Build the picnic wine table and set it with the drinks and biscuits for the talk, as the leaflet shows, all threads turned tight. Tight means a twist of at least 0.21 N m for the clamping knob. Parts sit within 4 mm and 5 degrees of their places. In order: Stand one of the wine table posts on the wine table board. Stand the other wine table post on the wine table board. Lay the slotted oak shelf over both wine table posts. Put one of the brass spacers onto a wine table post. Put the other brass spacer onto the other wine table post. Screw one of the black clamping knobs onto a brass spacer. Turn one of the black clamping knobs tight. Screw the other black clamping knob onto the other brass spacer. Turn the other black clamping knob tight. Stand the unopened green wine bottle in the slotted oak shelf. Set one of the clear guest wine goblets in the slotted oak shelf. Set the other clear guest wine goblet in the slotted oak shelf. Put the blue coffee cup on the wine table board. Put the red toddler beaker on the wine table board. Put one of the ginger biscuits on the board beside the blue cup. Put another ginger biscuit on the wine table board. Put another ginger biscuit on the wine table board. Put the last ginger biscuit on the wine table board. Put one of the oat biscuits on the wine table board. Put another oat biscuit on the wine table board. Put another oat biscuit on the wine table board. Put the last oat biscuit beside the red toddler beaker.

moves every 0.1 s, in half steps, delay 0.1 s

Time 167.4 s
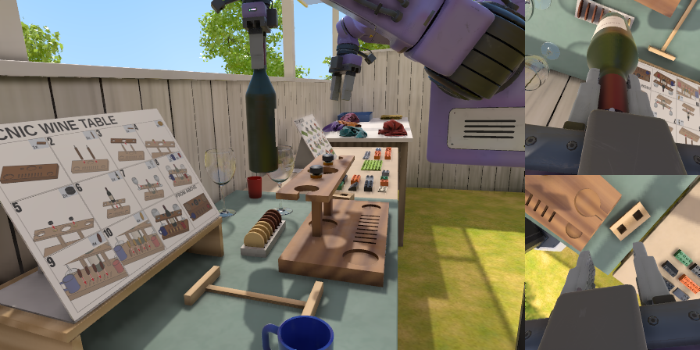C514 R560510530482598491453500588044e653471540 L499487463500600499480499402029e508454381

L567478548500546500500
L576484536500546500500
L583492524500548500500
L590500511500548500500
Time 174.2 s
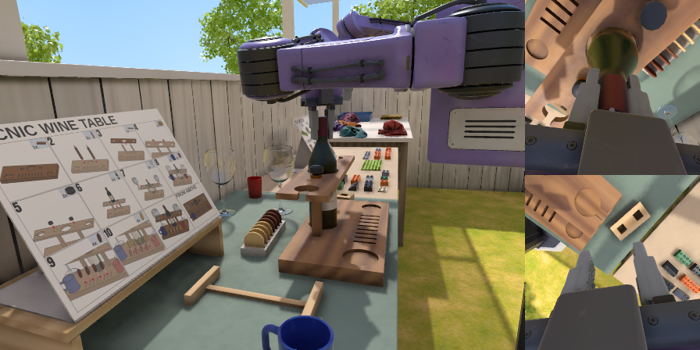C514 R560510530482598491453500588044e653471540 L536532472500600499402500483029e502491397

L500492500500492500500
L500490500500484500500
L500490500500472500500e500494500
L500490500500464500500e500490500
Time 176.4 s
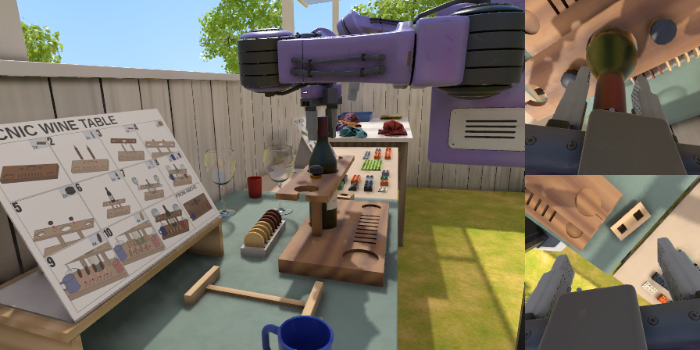C514 R560510530482598491452500588094e653471540 L536532472501600500412501452048e502489396

R492502498 L500492500
R469512496501502497500 L500472500
R441526495502506495500 L499448498
R410540494504508491500 L496422497500498500500e505446497
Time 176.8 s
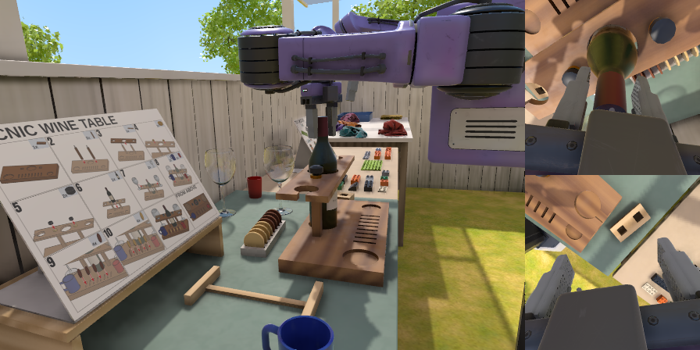C514 R556512530483598491453500588094e648467540 L536529472501600500412501452048e502486396

R391548491505510488500 L493408490500496500500e506440494
R379550490507510487500 L483404477500492500500
R376552489507510487500 L473416458500488500500
R377554486507510487500e347482468 L457436437500480500500
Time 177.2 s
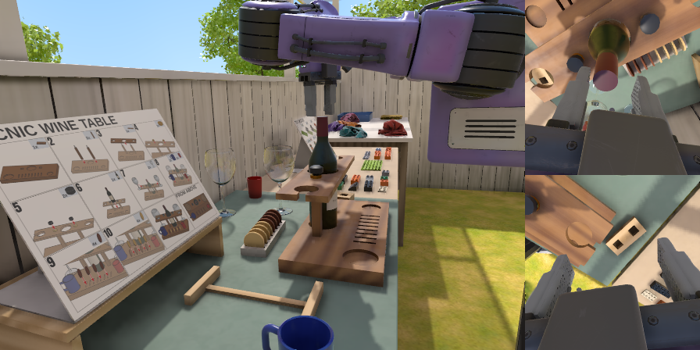C514 R537520529491599495458501591094e626457537 L534513469501600500414501449048e502476393

R380556483507510487500e349502463 L444458417500474500500
R381558477505510488500 L432476403500472500500
R388556478504510491500 L424488396500472500500
R408550481503508494500 L420496393498472501500e489504381
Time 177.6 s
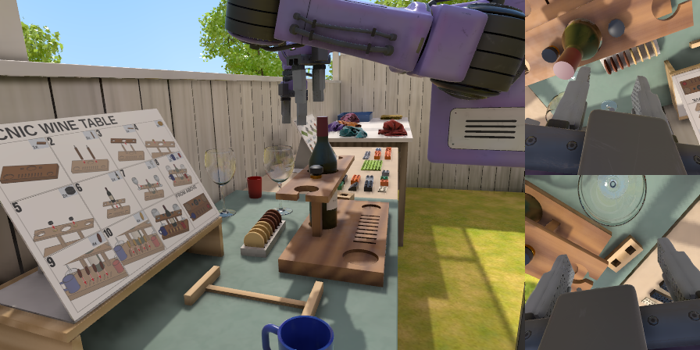C514 R518529526499600498463501593094e601459530 L523508454500600501423501437048e499472376

R433536486503506496500 L420502393497472499500e496510382
R464520492 L422504392496474500500e502518385
L422506392498476501500e509522386
L422506392498476501500e516524390
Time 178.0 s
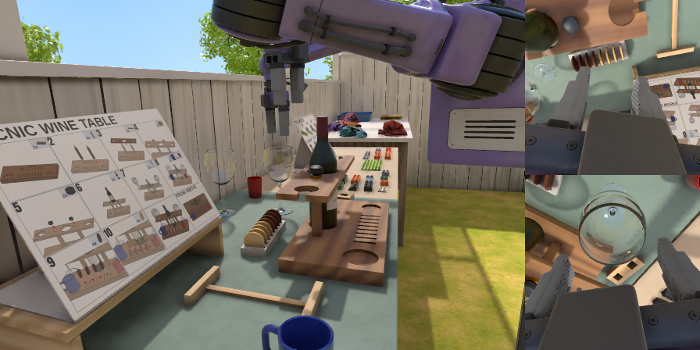C514 R509534524501600499466501594094e592462526 L512508439501600500432501427048e499473361

L422506392498476501500
L420508393498476501500
L420510393498476501500
R500500500 L421510395498476501500
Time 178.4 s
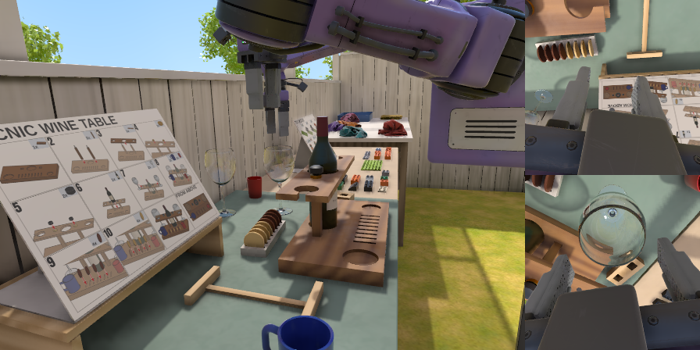C514 R509534524500600499466501594094e591462526 L498509421500600500443500418048e502477342

L428508400498478501500
L440506417500482500500
L456506439500486500500
L475504466
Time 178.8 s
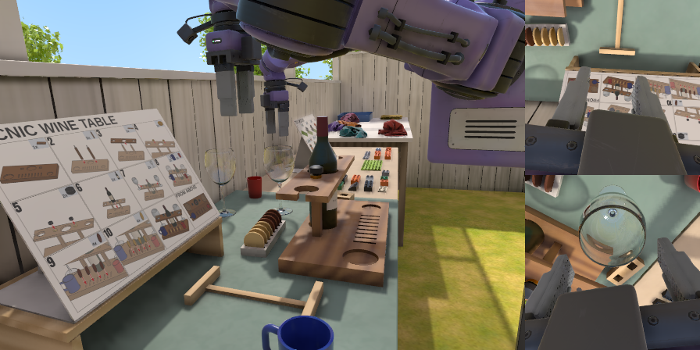C514 R509534524500600499466501594094e591462526 L486510404500600501454501411048e509481327

L488502486498496501500
hold
hold
hold
